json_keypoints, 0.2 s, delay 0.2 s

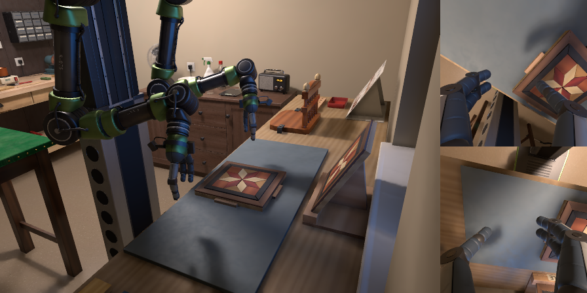R 318 -196 144, -1 0 -100, -27 96 0, 75, tips 0 -46 145, 12 46 147, -12 46 147. L 337 253 144, 1 -1 -100, 54 -84 1, 75, tips 0 47 146, 12 -46 147, -12 -46 147. Base. Camera 785 -806 581, -45 80 -39, 88 47 -5
{"right": {"points": [318.8, -196.0, 263.6, 331.1, -241.7, 143.5, 305.2, -150.4, 143.6], "thumb": [0.0, -46.4, 145.1], "index": [11.5, 45.6, 146.6], "middle": [-11.5, 45.8, 147.0]}, "left": {"points": [335.3, 254.2, 264.1, 362.3, 213.0, 144.8, 311.0, 293.3, 143.5], "thumb": [0.0, 46.8, 145.6], "index": [11.5, -45.7, 146.6], "middle": [-11.5, -45.6, 146.9]}, "base": [0.0, 0.0, 0.000]}

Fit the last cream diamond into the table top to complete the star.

{"right": {"points": [319.1, -195.6, 263.5, 331.3, -241.2, 143.5, 305.5, -150.2, 143.6], "thumb": [0.0, -46.3, 145.2], "index": [11.5, 45.3, 146.8], "middle": [-11.5, 45.7, 147.1]}, "left": {"points": [319.2, 335.8, 264.0, 348.7, 297.9, 144.2, 291.8, 374.0, 143.8], "thumb": [0.0, 46.3, 145.3], "index": [11.5, -45.8, 147.0], "middle": [-11.5, -46.0, 147.2]}}
